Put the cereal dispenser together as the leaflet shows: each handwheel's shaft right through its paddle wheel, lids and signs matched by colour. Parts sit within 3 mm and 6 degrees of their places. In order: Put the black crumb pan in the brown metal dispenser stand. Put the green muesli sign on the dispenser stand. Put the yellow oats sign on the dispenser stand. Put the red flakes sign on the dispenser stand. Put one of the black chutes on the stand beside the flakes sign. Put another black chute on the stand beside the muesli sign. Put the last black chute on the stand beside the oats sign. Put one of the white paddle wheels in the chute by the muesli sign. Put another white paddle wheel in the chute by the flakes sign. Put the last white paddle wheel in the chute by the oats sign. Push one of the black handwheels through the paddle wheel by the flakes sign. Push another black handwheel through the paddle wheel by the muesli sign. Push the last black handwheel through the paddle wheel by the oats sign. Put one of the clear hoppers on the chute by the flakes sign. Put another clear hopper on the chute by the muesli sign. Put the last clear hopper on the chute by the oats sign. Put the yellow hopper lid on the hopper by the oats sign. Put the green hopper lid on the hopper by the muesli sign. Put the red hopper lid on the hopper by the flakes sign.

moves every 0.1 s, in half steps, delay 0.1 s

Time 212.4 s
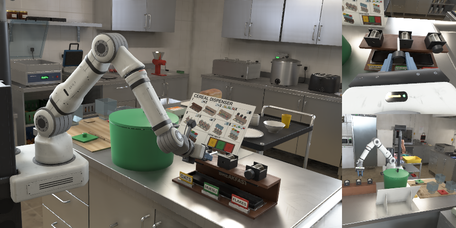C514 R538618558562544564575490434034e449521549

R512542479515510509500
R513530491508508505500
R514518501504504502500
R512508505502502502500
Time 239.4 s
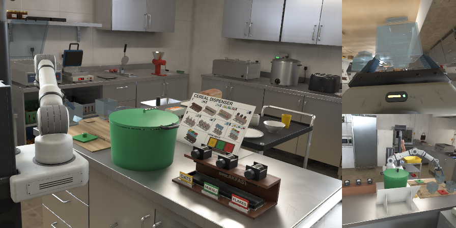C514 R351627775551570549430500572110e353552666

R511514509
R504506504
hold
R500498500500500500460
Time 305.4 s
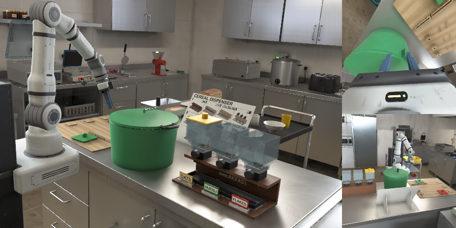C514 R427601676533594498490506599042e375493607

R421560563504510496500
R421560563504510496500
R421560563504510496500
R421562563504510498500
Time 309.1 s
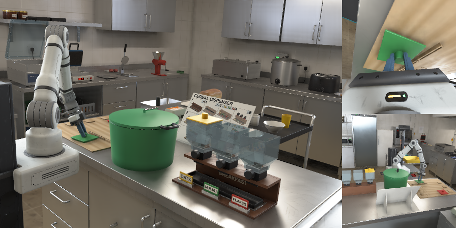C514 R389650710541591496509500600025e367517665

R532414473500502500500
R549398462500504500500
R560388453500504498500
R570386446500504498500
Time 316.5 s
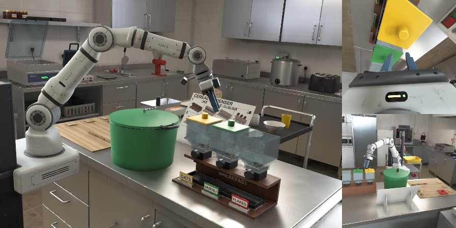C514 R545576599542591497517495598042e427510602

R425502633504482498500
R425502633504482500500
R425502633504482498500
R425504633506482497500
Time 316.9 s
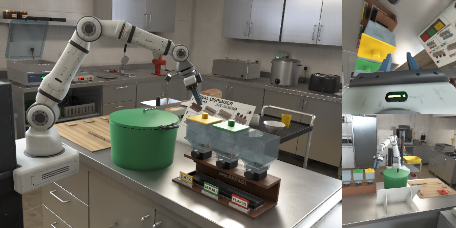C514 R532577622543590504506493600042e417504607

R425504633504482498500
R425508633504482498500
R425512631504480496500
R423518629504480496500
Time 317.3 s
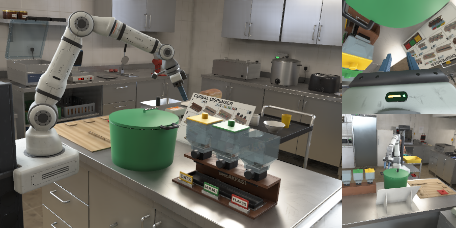C514 R517578649545589511494491599042e407500613

R421522627504480496500
R421532627504478496500
R420536625504478496500
R418540623502478496500
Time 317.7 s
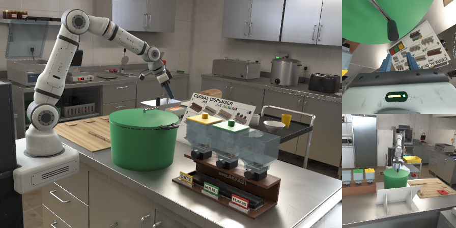C514 R500584678546587520478489597042e400499620

R418544621502476496500
R418548621502476496500
R418550617504476496500
R418552617504476496500
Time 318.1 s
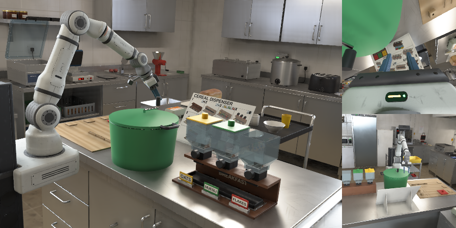C514 R484592702545585528463490592042e399501629

R416556616503476494500
R418556615501476494500
R415558614501476494500
R417558613503476494500
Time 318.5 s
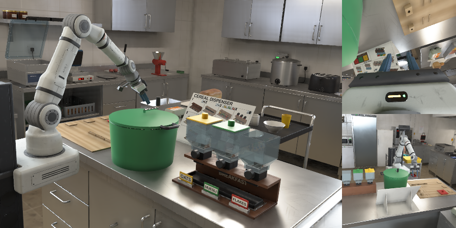C514 R467603725543583536448491585042e398506641

R415560614503476492500
R417560613503476492500
R415560612503476492500
R417560611503478492500
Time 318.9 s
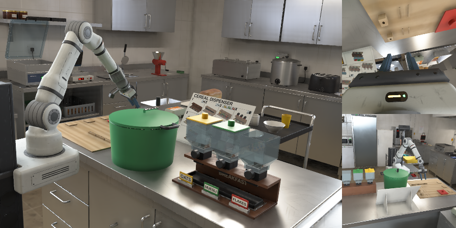C514 R451615748542580544435493575042e396514657

R417560611503478490500
R417560613503478490500
R419558613505478490500
R423558607507478489500
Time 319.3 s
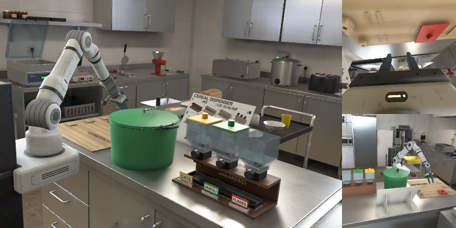C514 R434627770540576551424497565042e390526673

R428556600507480489500
R441548585507482491500
R458538570507486493500
R478528548506492496500
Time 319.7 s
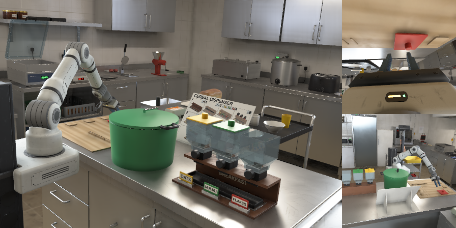C514 R421638789538571559416500554042e386539684

R491520533504496498500
R500512518
R503506510
hold
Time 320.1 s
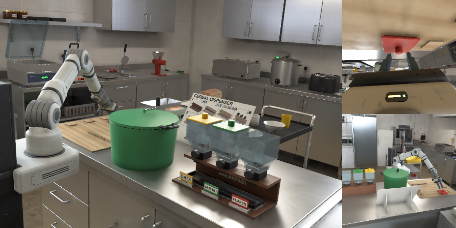C514 R419642795537569562414500552042e385544687

hold
hold
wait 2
R509514513
R518528525500500498500
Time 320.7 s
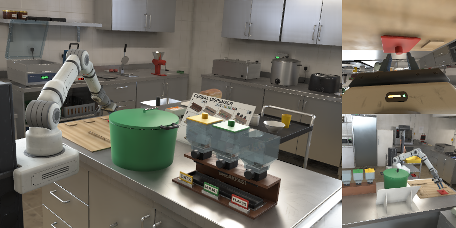C514 R419642795537569562414500552042e386545688

R521536530
R516528527
R509514515
hold
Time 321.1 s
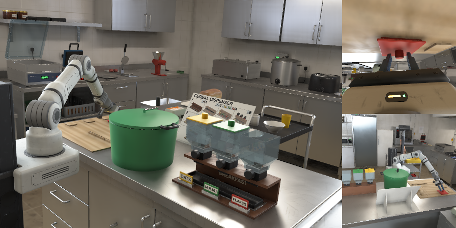C514 R423648801538569561414501552042e387554691

hold
R500498500500500500460
R500500500500500500460
R500500500500500500460
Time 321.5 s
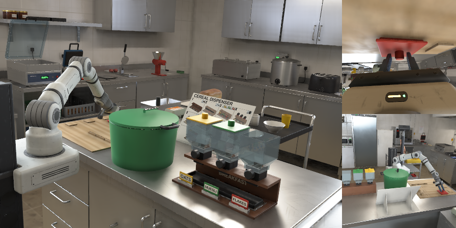C514 R423649801538569561414501552040e388554691

R500500498500500500465
hold
hold
hold
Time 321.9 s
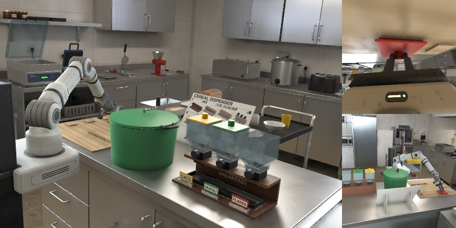C514 R423649801538569561414501552025e388554691

hold
R500486498
R503472494
R514462481498504502500
R529464461496506504500
R549456438495510506500
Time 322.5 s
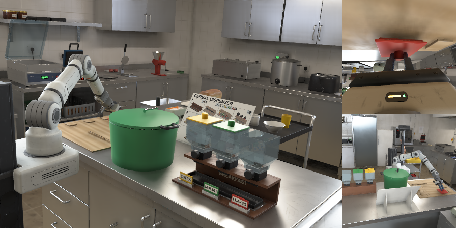C514 R425644799538570560415500553025e389548688

R567448414495514506500
R578438399495518506500
R581438393493520507500
R583438391493522507500
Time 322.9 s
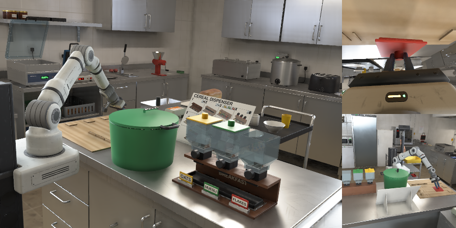C514 R438633782540574554421498561025e394533677

R585442388493522507500
R585442388494520504500
R585444388494520504500
R587444388494522504500
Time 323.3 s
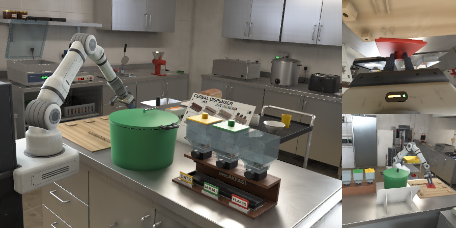C514 R454622760544578546430498571025e399520663

R587444386494524504500
R587444386496522502500
R587444386496522500500
R587444388496522500500
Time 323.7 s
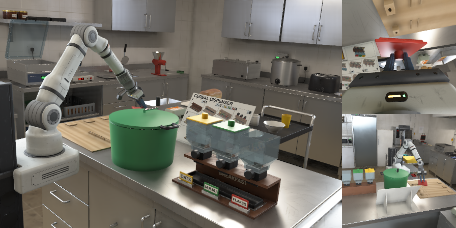C514 R471611737548580537441498581025e403511649

R587446388496524500500
R587446388496522500500
R587446386496522500500
R585446386496522500500
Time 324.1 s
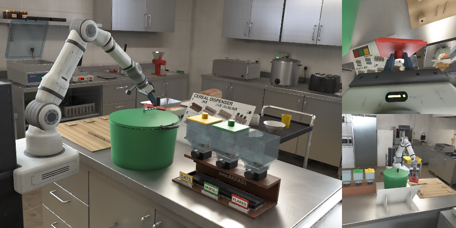C514 R488600715552581527454500589025e405506637

R585448386496524498500
R584450384498524498500
R584456382498522498500
R584460378498522498500
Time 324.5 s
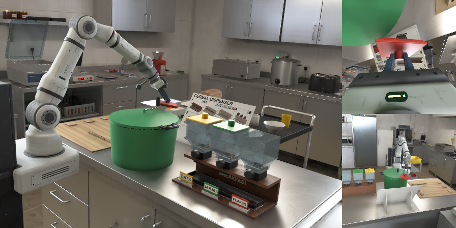C514 R504591692555581517468501595025e407504628

R582464377498522498500
R580468375498522498500
R578468375498522498500
R577472373498522498500
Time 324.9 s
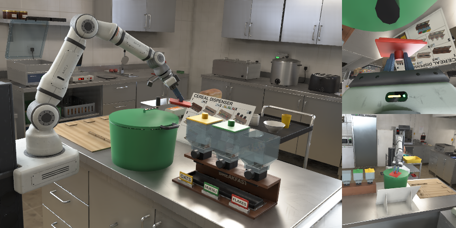C514 R520584667558581508482502598025e411503621

R577474373498522496500
R577478373498522496500
R575480373498522496500
R573480371498520496500
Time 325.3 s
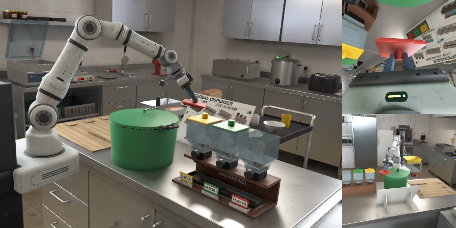C514 R535579642559580499497503600025e417505615

R573482369498520496500
R575482369497520494500
R575484371497522494500
R573484371497522494500
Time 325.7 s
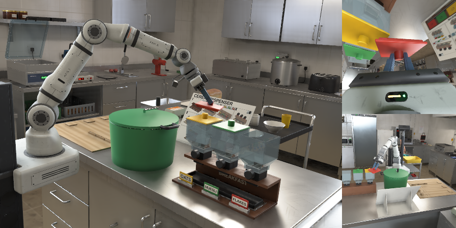C514 R550575616561579490511505599025e426510608

R573484369499522494500
R573486369499520492500
R575492369499522492500
R573498369499524490500
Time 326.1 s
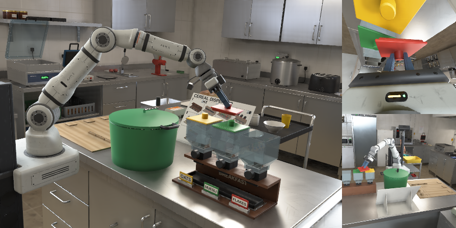C514 R564572590562576481525504597025e438518600

R571504371499524490500
R566514380499524490500
R557520397501522490500
R535516437501514492500
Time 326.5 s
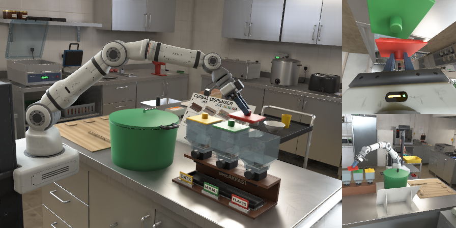C514 R578574565561573470541502591025e451533591

R514506475
R500496500
hold
hold
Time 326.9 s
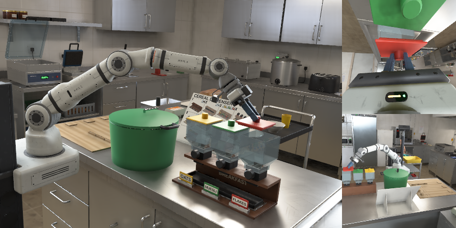C514 R581575559562571468545500589025e453535590

hold
hold
R498498502
hold
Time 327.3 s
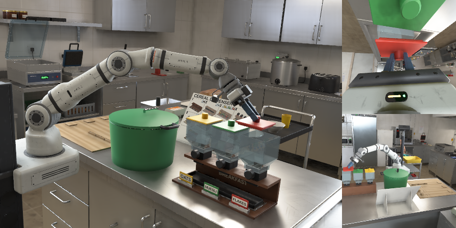C514 R581575559562571468545501589025e452535590

R500498502
hold
hold
hold
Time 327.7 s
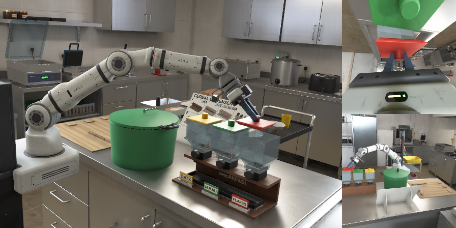C514 R581575560562572468545501589025e453535590

R510508479500506498500
R519518460500510496500
R521526460500508496500
R512522475500504496500
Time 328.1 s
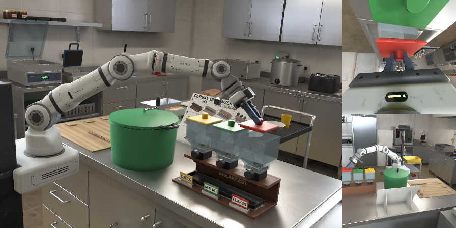C514 R584579554562571465549500587025e456540588

R503512492
R500510498
hold
hold
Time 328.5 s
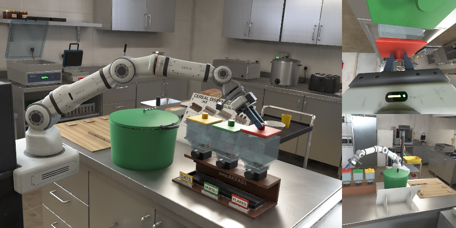C514 R585581553562570465549499587025e456541588

hold
hold
R500500500
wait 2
R502504500500504500500
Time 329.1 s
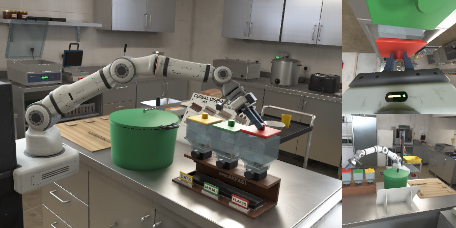C514 R584581553562570465549499587025e456541588

R502508500500506498500
R502512502
R500510500
R498512498
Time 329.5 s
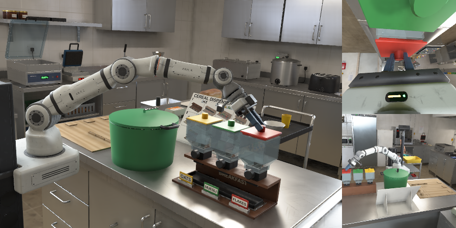C514 R585583553562569463552499586025e457542588

R500516498
R500512500
hold
R500502500500500500500
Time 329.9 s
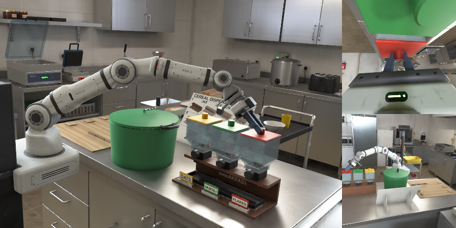C514 R585585553562569463552500586025e457542588

hold
hold
R500502500500500500515
R500502500500500500511
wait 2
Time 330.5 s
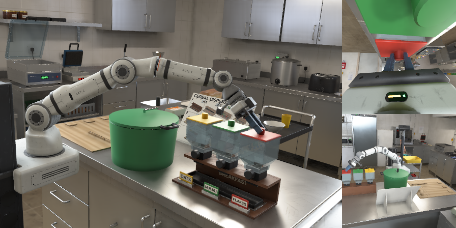C514 R585585553562569463552500586033e457542588

hold
hold
hold
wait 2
R485484507
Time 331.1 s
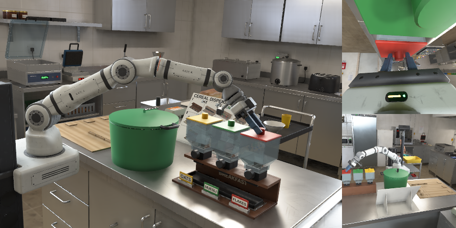C514 R585585553562569463552500586036e457542588

R471468513
R462460507
R463468491500500500524
R466480475
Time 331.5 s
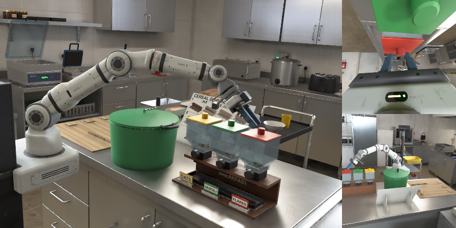C514 R578579554562569463552500586036e451533589

R465482467
R467482465
R469482465
R467484463
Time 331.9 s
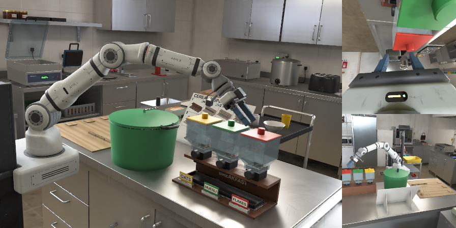C514 R572576547562569463552500586060e445527586

R463480461
R460482457
R465482461
R469484465
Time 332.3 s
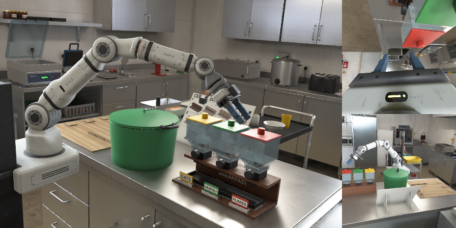C514 R564572539562569463552500586060e439521584

R471484468
R471486468
R473486470
R482490481
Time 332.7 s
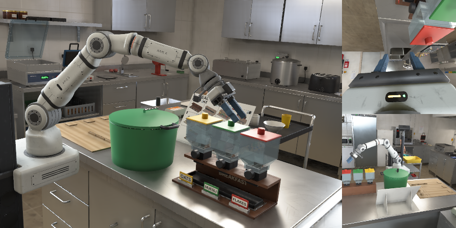C514 R559569533562569463552500586060e435518581

hold
hold
hold
hold
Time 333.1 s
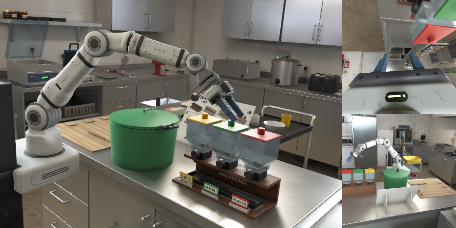C514 R558569532562569463552500586060e434517581

hold
R500500500
hold
hold
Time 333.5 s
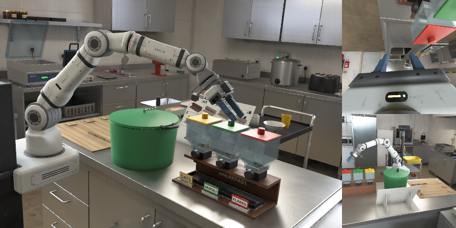C514 R558569532562569463552500586060e434517581

hold
hold
